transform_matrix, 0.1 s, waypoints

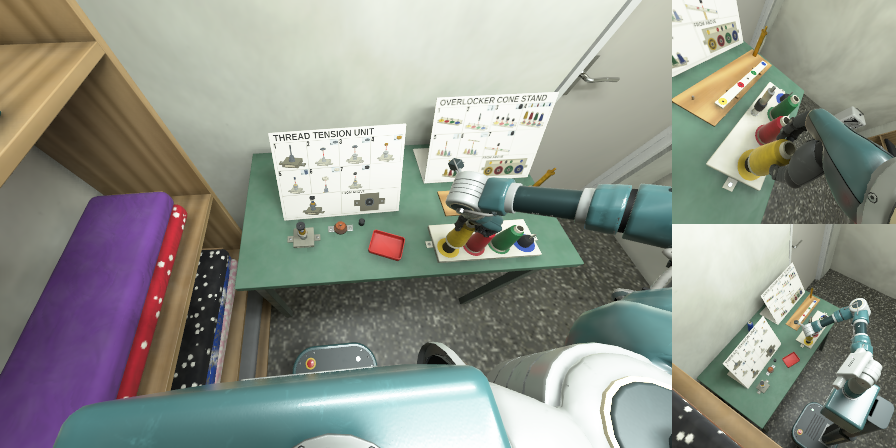R 418 -413 156, 2 1 -100, -1 -100 -1, 35, tips 15 19 125, 24 69 125, 7 69 125, -10 42 56, -22 42 51. Base. Head -5 60. Camera 119 -12 757, 50 -4 -87, -9 -100 0
matrix: 1.000 -0.008 0.023 0.418 -0.008 -1.000 0.006 -0.413 0.023 -0.006 -1.000 0.156; gripper: 0.035; thumb: 0.015 0.019 0.125; index: 0.024 0.069 0.125; middle: 0.007 0.069 0.125; ring: -0.010 0.042 0.056; little: -0.022 0.042 0.051
base: 0.000 0.000 0.000
head: -0.087 1.049

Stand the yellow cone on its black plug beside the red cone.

matrix: 1.000 0.000 0.000 0.419 0.000 -1.000 -0.004 -0.413 0.000 0.004 -1.000 0.143; gripper: 0.021; thumb: 0.016 0.031 0.123; index: 0.023 0.062 0.124; middle: 0.006 0.063 0.123; little: -0.021 0.042 0.051
base: 0.000 -0.001 0.000
head: -0.086 1.047
